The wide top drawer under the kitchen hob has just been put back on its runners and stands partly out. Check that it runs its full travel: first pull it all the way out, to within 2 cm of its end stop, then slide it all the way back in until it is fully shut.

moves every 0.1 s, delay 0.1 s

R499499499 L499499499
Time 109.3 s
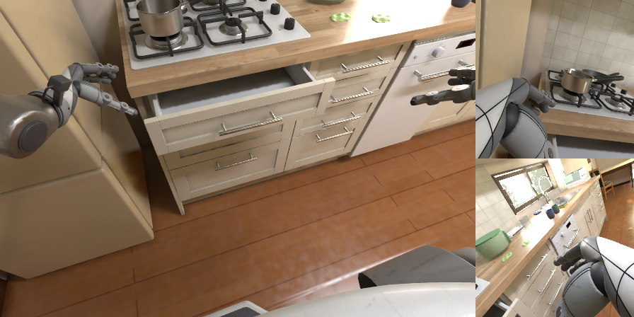C553 R593575348453554570585504553104t509490633i525612635m507613635r489613631e645581236 L436589363559561553554519418104t509510633i525388635m507387635r489387631e375608256

R499500499500499499500t501503501i500497501m500496500r500496500e502493499
R497502500501498498500t501507501i500493501m500493500r500493500e505482496
R493506502502496497500t502510500i500490500m500490500r500490500
R489510504502493494500t502510500i500490499m500489500r500490500e496514505
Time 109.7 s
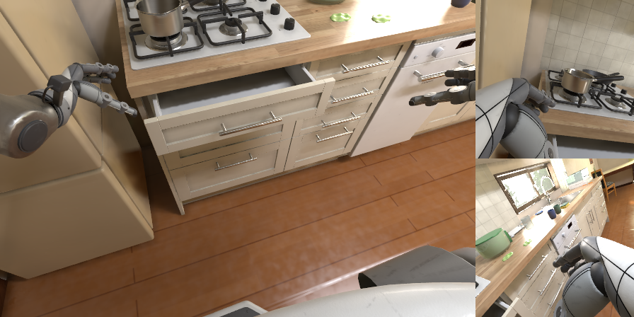C553 R592577348453554569583501556092t510497634i525604636m507606635r489606631e646576235 L436589363559562552554519418104t509510633i525388635m507387635r489387631e375608256

R485512507503491492500t501509499i500491499m500489500r500489500e486544512
R480515509503489490500t501509500i500491500m500489500r500489500e476562519
R474517510503487489500t502510500i500490500m500489500r500489500e477552520
R471517510503487488500t502510500i500490500m500489500r500489500e489525517
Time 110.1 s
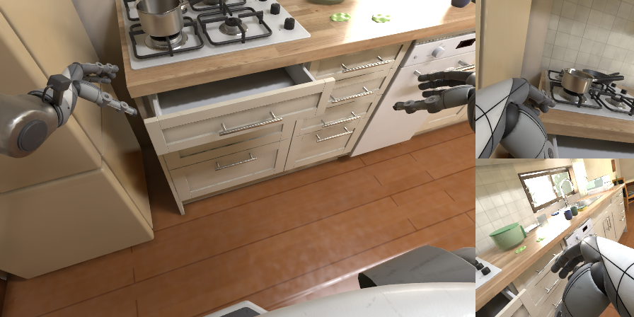C553 R585582352450558565575490566070t512507634i525594635m506593635r489594631e641592239 L436589363559562552554519418104t509510633i525388635m507387635r489387631e375608256

R470516510503487487500t502511500i500490500m500489500r500489500
R471516510503486487500t502510500i500495500m500495500r500495500 L500499498
R471517511503486488500t500503500i500495500m500495500r500495500
R470518512503487488500t500502500i500496500
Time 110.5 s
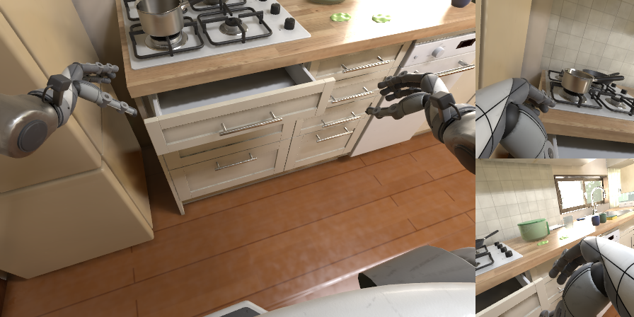C553 R573590356449564558557475578047t514520634i525584635m506582635r489583631e638597246 L437589363559562552554519418104t509510633i525388635m507387635r489387631e375608256

R468518513504487487500t500501500i500498500m500498500r500498500
R467519513504487487500t501513498i500493499m500496499
R466520513504487488500t500501500i500499500m501500500e496506528
R465521513505487489500t500506499i500495499m500498499e484522524 L499499498
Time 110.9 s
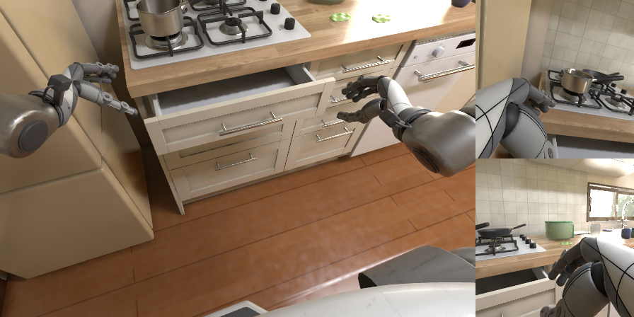C553 R560599362452571552535462585036t515526633i525578635m506578635r489580631e639597257 L437589363559562552554519418104t509510633i525388635m507387635r489387631e375608256

R464522514507486489500t499495501i500503500m500502500e473537519
R463523515507486489500e469539518
R462524516507486490500i500503501e470533518
R462525517507486491500e476522521
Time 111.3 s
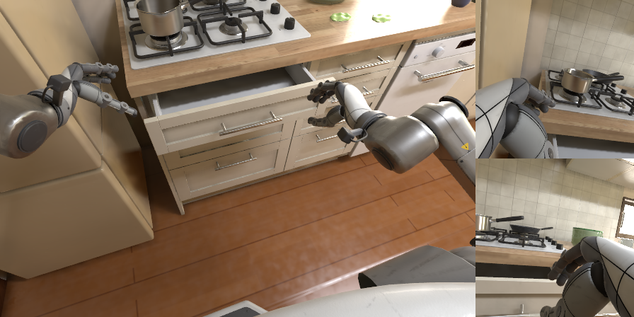C553 R544609369454574549511450586040t514523634i525579635m507580635r489580631e629609266 L437589363559562552554519418104t509510633i525388635m507387635r489387631e375608256

R463526517507486491500
R465526517507486491500
R470523515506488491500
R477520512505490492500
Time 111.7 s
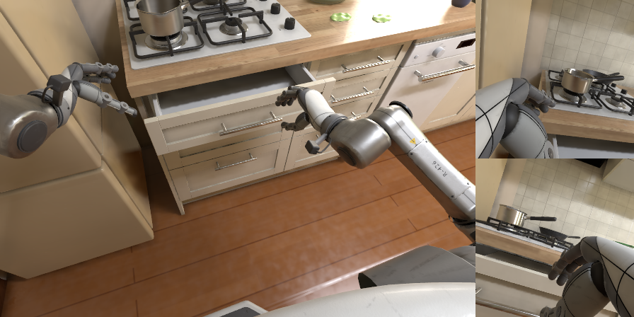C553 R529620376454575547487442580041t514522634i525580636m507580635r489580631e622614276 L437589363559562552554519418104t509510633i525388635m507387635r489387631e375608255

R484515509503492495500
R491511506501495497500
R496506503
hold
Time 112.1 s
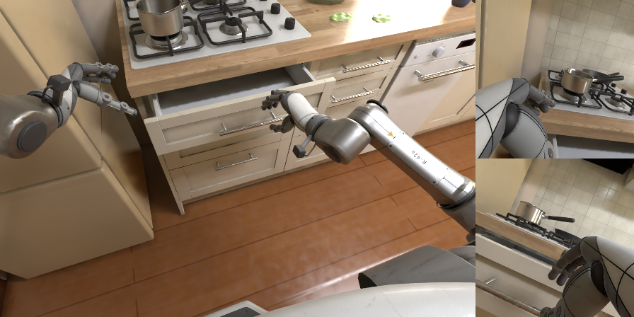C553 R523626380455577546475440576041t514522634i525580636m507580635r489580631e621612285 L437589363559562552554519418104t509510633i525388635m507387635r489387631e375608255

R500500499501500500500
hold
R500499499500500500500
hold
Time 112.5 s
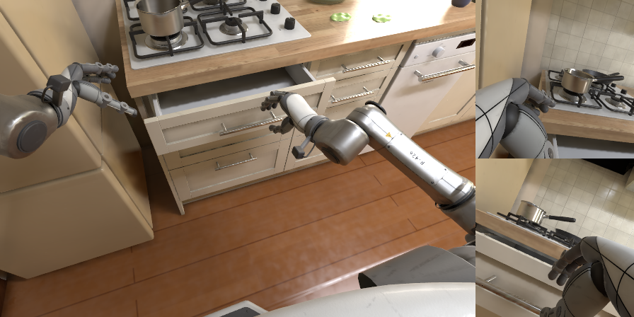C553 R522627380455577546475440575041t514522634i525580636m507580635r489580631e621612285 L437589363559562552554519418104t509510633i525388635m507387635r489387631e375608255

Ri500499500
R499501500t501504500i500496500m500497500r500496500
R497505502t501505500i500495500m500496500r500495500
R494511504i500495500r500495500
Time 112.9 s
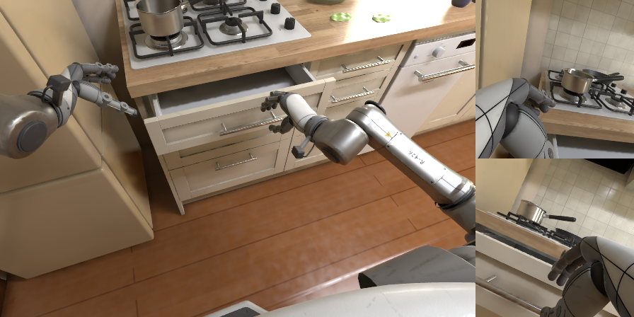C553 R522627381455577546475440576038t514524634i525577636m507578635r489578631e621612286 L437589363559562552554519418104t509510633i525388635m507387635r489387631e375608255

R491518507t501504500i500495500m500496500r500495500
R489521509i500495500m500496500r500495500
R488522510t500503500i500495500m500496500r500495500
R490518509t501503500i500494500m500496500r500495500
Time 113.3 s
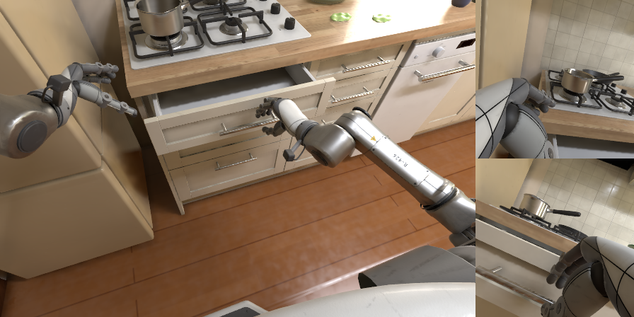C553 R518635384455577546475440576027t515529634i525571636m507573635r489572631e616616287 L437589363559562552554519418104t509510633i525388635m507387635r489387631e375608255

R493512506t501503501i500494500m500496501r500495500
R497506503t501504501i500494500m500496501r500495500
Rt501504500i500494500m500495500r500495500
Rt501506500i500494500m500494500r500495500
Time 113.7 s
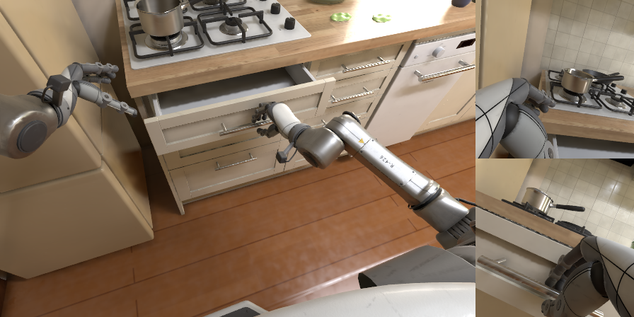C553 R516640387455577546475440576016t516533635i525563636m507567636r489565631e612618289 L437589363559562552554519418104t509510633i525388635m507387635r489387631e375608255

Rt501506500i500494500m500494500r500495500
Rt501505500i500499499m500495500r500495500
Rt501506500m500494500r500495500
Rt500501500m500494500r500495500
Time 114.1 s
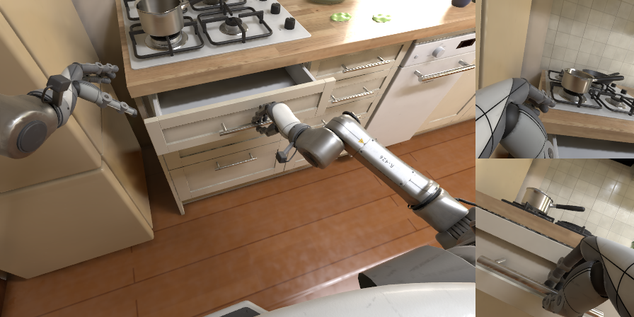C553 R516640387455577546475440576007t516538635i525561636m507561636r489559632e612618289 L437589363559562552554519418104t509510633i525388635m507387635r489387631e375608255

Rm500494500 L500499499
Rt502514495i498491497m500498498
Rt503527489i497485495m499496496r500496498
Rt504535484i497481492m499493495r500494497
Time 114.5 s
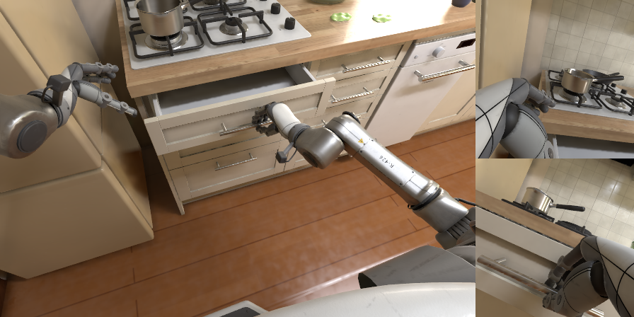C553 R516640387455577546475440576002t517541634i524560635m506557635r489556632e612618289 L437589363559562552554519418104t509510633i525388635m507387635r489387631e375608255

R501497496t504532485
R502496492t503531486r500496498
R504495485t503530486
R506495478500500500500t503530486
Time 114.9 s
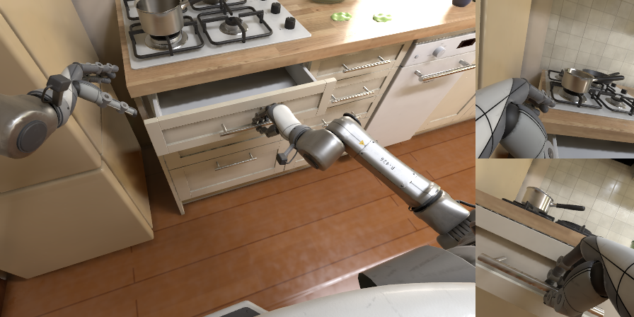C553 R516641385456577546475440576000t517543634i527560636m506556634r489555631e613619287 L437589363559562552554519418104t509510633i525388635m507387635r489387631e375608255

R509494470t503530486i495481491
R511494463499499499500t503530486e509504468
R514494457t503530486e510504460
R515494452499500500500t503530486e513500457
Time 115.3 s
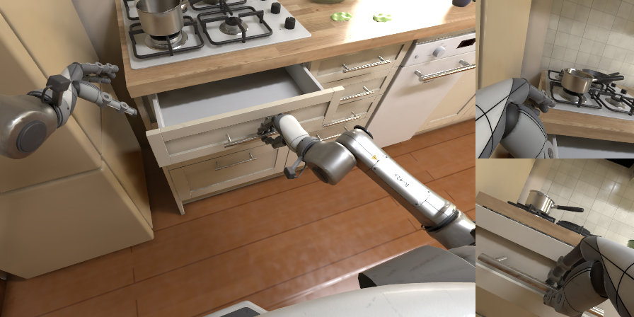C553 R520641373456578545474441577000t517543634i526560635m506557635r489555631e616620277 L437589363559562552554519418104t509510633i525388635m507387635r489387631e375608255

R516494450499500500500t503530486e516494456
R516494449499500500500t502530486
R516495449499500500500t502530486
R516495449498500499500t502530486m500494497e513488451
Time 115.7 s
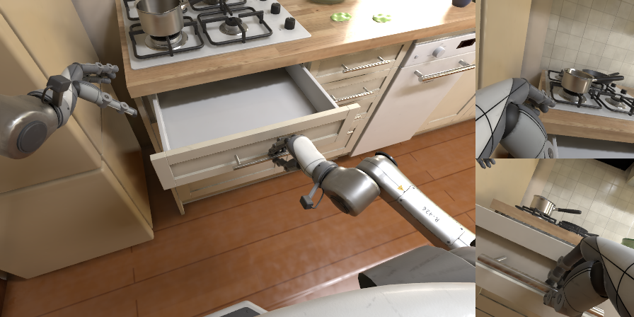C553 R527641354456579544474443578000t517542634i526560635m506556635r489555631e621619258 L437589363559562552554519418104t509510633i525388635m507387635r489387631e375608255

R516495449t502530486i496481491e510486449
R516495450499499499500t502530486e511481450
R516495450499499500500t502530486e508478449
R515495452498500500500t502530486e506476450
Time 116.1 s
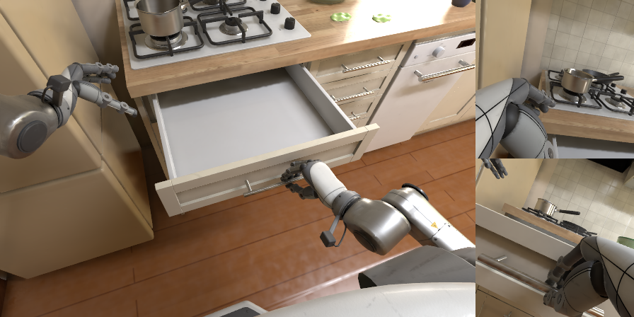C553 R534640334457580542473445579000t517542634i526560635m506556635r489555631e626613236 L437589363559562552554519418104t509510633i525388635m507387635r489387631e375608255

R513495456t502530486e506473457
R511495462t502530486m500495497e507472466
R509495470499499500500t502531485e506476475
R507495477t502531485e505481482
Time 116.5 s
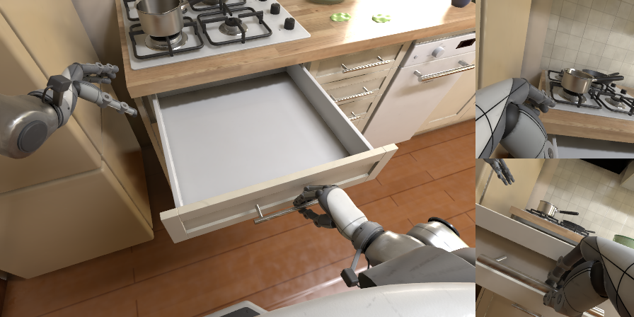C553 R539641318457581541474446580000t517542634i526560635m507556634r489555631e628603217 L436589363559562552554519418104t509510633i525388635m507387635r489387631e375608255

R505495482t502531485
R503495485500500499500t502531485
R503495488t502531485
R502495489t502531485
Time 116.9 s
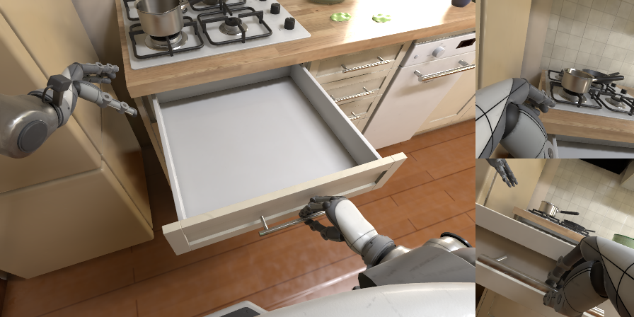C553 R541640311458581540473447580000t517542634i526560635m507556634r489554631e628597210 L436589363559562552554519418104t509510633i525388635m507387635r489387631e375608255

R501495491t502531486
Rt502531486e500497497
Rt504531485i496482492m499493496
Rt504531485
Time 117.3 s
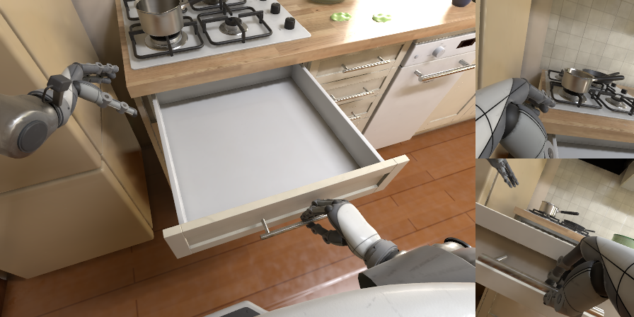C553 R542640310458581540473447580000t517542634i526560635m507557635r489555631e628595208 L437589363559562552554519418104t509510633i525388635m507387635r489387631e375608255

Rt504531485
R499495498t504531485
R498495502t504531485
R495495509t504531485
R493495518t504532485i496484493m500495497r500498499
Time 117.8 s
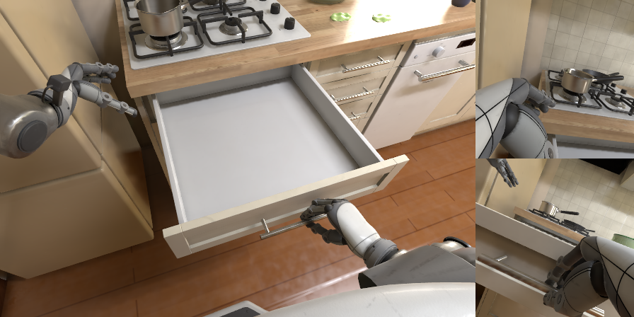C553 R541640310458581540473447580000t517541634i526559635m506555634r489554631e628596209 L437589363559562552554519418104t509510633i525388635m507387635r489387631e375608256

R489495529501500501500t504533485i496486494m500497498
R487495536t504533485i496485493m500496497r500498499e492531534
R485494541502500500500t504533485e489534540
R484494544t504532485i497484493m500495497e488533545 L500499498
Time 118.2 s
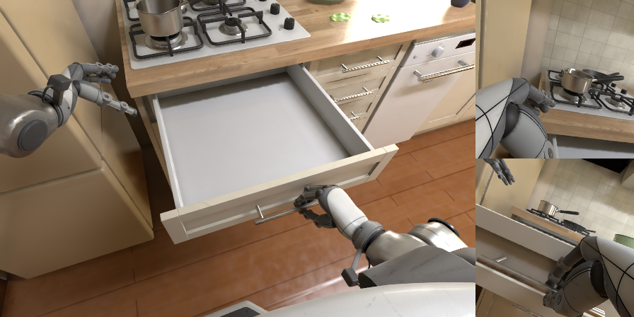C553 R538640321457581540474446580000t517541634i525558635m506555634r489553630e626605219 L436589364559562552554519418104t509510633i525388635m507387635r489387631e375608256

R483494546502500500500t504533485e487531549
R483493547502500501500t504533485e486528550
R484493547502500501500t504533485e485524550
R484494547502500500500t504533485
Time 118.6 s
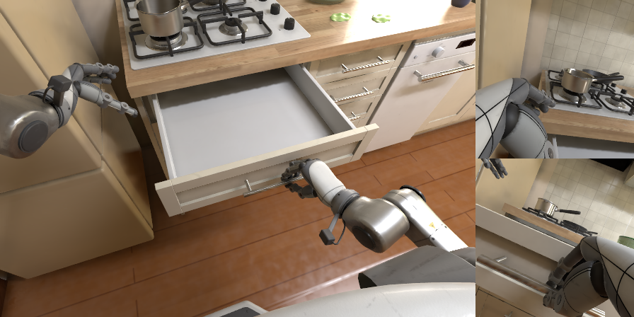C553 R531640339457580542473445579000t517540634i524558635m507555633r489553630e622617237 L437589363559562552554519418104t509510633i525388635m507387635r489387631e375608256

R484494547503500500500t504533485
R484493547t504533485
R484493546502501500500t504533485
R484494546502501500500t504533485 L499499499
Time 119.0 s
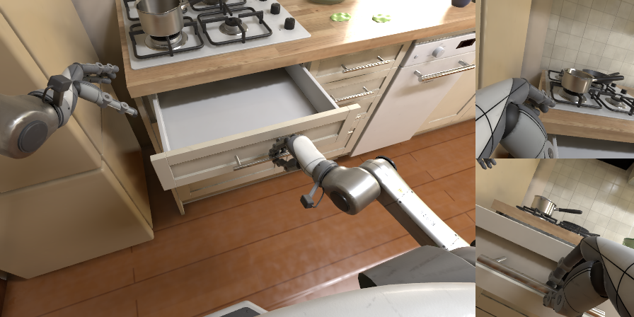C553 R525640359456579543473443578000t517541634i524558635m507555633r489553630e616624257 L437589363559562552554519418104t509510633i525388635m507387635r489387631e375608255

R484494545502500501500t504533485
R484493545503500501500t504533485
R484493545t504533485
R485494544504501501500t504533485e479500540
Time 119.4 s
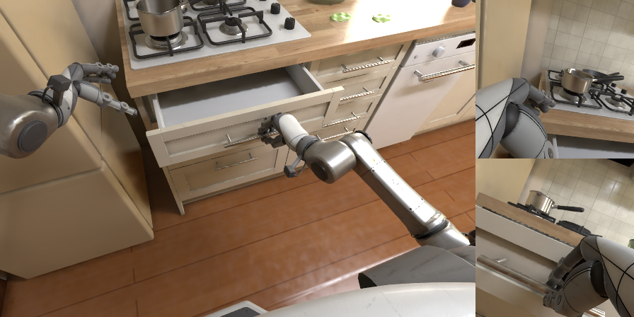C553 R518640378455577545474441576000t517540634i524558635m507555633r489553630e609626276 L437589363559562552554519418104t509510633i525388635m507387635r489387631e375608255

R485494544505500501500t504533485e479498537
R485494543506500501500t504533484e480495537
R485494543507501502500t504533485e481492538
R486494542507501502500t504533485e481490537
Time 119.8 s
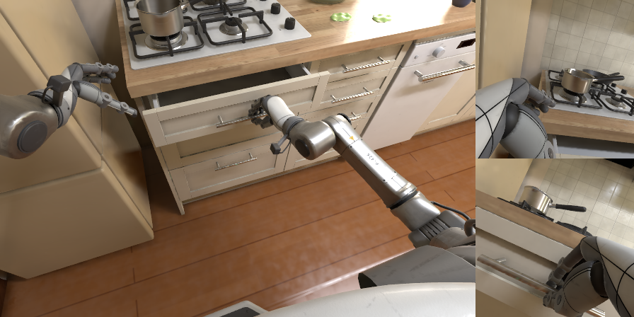C553 R512641398454574549475436573000t517541634i524558635m507555634r489553630e602624292 L437589363559562552554519418104t509510633i525388635m507387635r489387631e375608255

R487494537506500501500t504533485e483489534
R489494531505500501500t504533485
R492494524t504533485
R494493518t504533485
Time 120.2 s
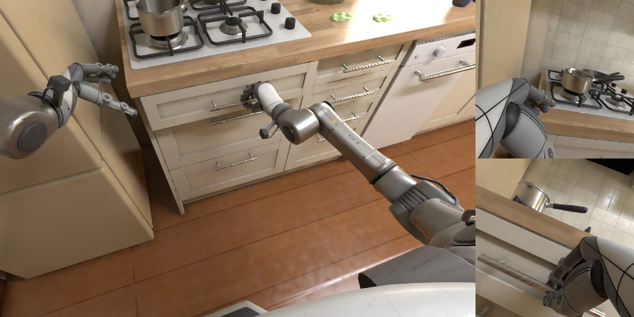C553 R506640416452568555477430567000t517541634i523558635m507554633r489553630e594619308 L437589363559562552554519418104t509510633i525388635m507387635r489387631e375608254

R496493513t504533485
R497493510t504533485
R497493508t504533485
R498493506t504533485
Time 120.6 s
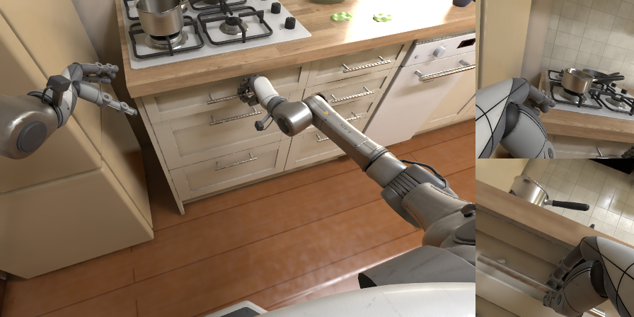C554 R504640421452568555477429567000t517541634i523558635m507554633r489553630e592616312 L437589362559562552554519418104t509510633i525388635m507387635r489387631e375608254

R499493504t504533484
Rt504534484
Rt504534484
Rt504535484 L500499499
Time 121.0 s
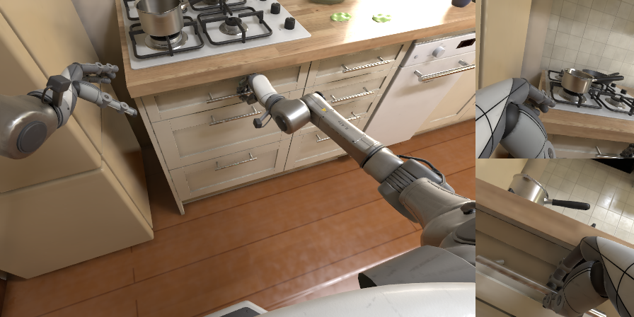C553 R503640424452568555477429567000t517538635i523554633m506552632r489551629e591615315 L437589363559562552554519418104t509510633i525388635m507387635r489387631e375608255

Rt504533485i499489494
Rt502517495i500495498m500499500
R500493500t500501500i500501500m500501500
Rt500501500r500501500
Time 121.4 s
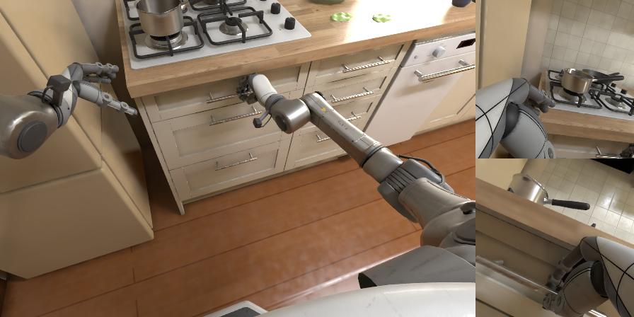C553 R503640424452568556478429567000t516535635i524553633m506550631r489551629e591615314 L437589363559562552554519418104t509510633i525388635m507387635r489387631e375608255

R501494498t500502499i500502500m500502500
R501494497t500502499i499502500m500503500r500502500
R501493496t500502499i500502501m500505501r500503500
R502490493t500499499i500506501m501509501r500507501
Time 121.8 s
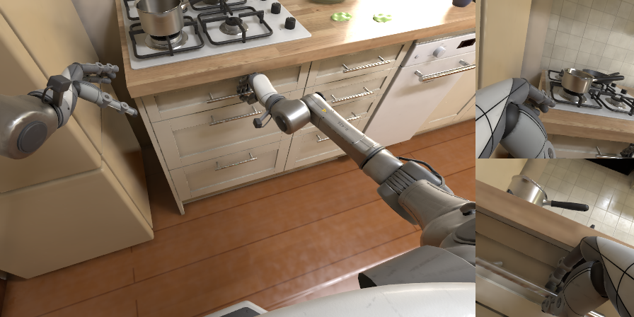C553 R503639423452567556478428566004t516533635i523555633m506551631r489553629e591616313 L437589362559562552554519418104t509510633i525388635m507387635r489387631e375608255

R503487490t500496499i501511502m500514502r500512501
R505482485t499493498i501514501m500521502r500516501
R506477479t499491498i501515501m500527501
R509473472t499492500i501512501m500526501r500514501 L499498497
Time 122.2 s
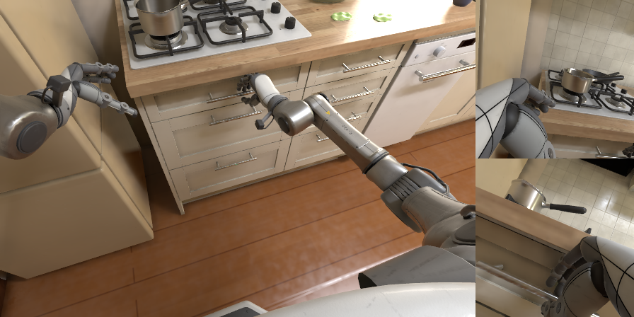C554 R505636418452567556479429567022t515527633i524571635m506560631r489569630e593619308 L437589362559562552554519418104t509510633i525388635m507387635r489387631e375608254

R511471465m500528502r500510501
R513477459t500499501i500504500m500528501
R513487456m500509501
R514488456m501494502
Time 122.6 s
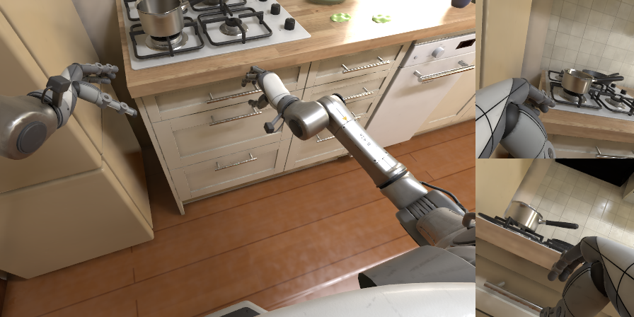C553 R510625404452567557478428566047t514523634i525578636m506592633r489579631e600623297 L437589363559562552554519418104t509510633i525388635m507387635r489387631e375608255

R514488457m501487502
R512490463m500490501
R509494473
R505499484
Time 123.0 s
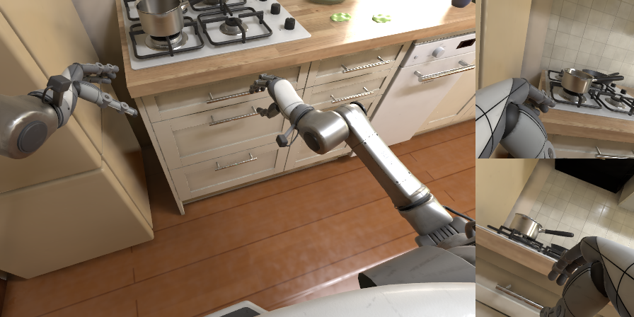C553 R515620389452567556478429566040t514523634i525579635m506579635r489579631e606625286 L437589363559562552554519418104t509510633i525388635m507387635r489387631e375608255

R502501493
hold
hold
hold
hold
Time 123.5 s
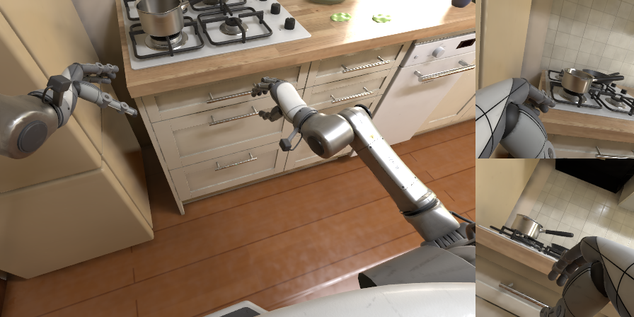C553 R515620388452568556477429567040t514523634i525579635m506579635r489579631e606625284 L437589363559562552554519418104t509510633i525388635m507387635r489387631e375608255

hold
R500499498
hold
hold
R500499498
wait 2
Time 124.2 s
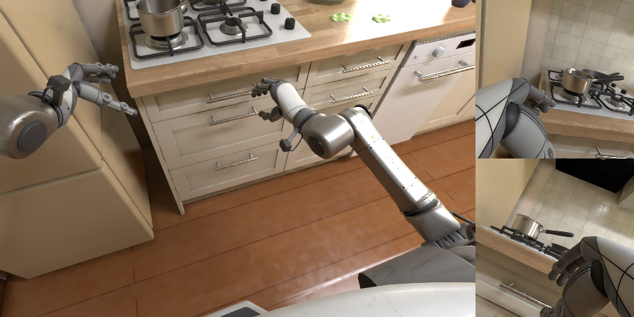C553 R515621387452568555477429567040t514523634i525579635m506579635r489579631e606625284 L437589363559562552554519418104t509510633i525388635m507387635r489387631e375608255

hold
hold
hold
hold
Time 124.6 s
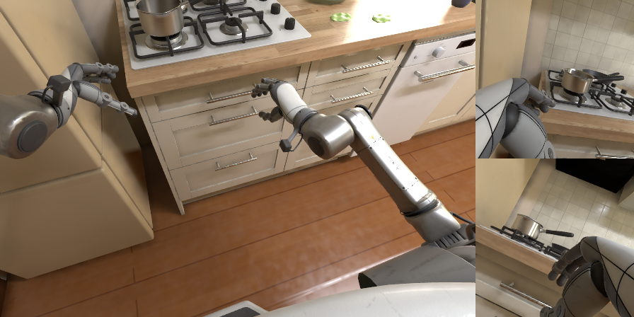C553 R515621387452568555477429567040t514523634i525579635m506579635r489579631e607625284 L437589363559562552554519418104t509510633i525388635m507387635r489387631e375608255

hold
hold
hold
hold
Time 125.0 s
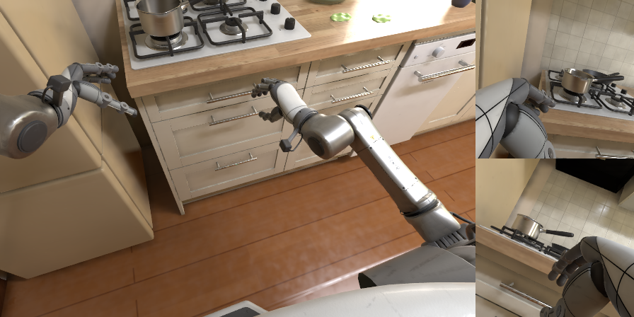C553 R515621387452568555477429567040t514523634i525579635m506579635r489579631e607625284 L437589363559562552554519418104t509510633i525388635m507387635r489387631e375608255

done
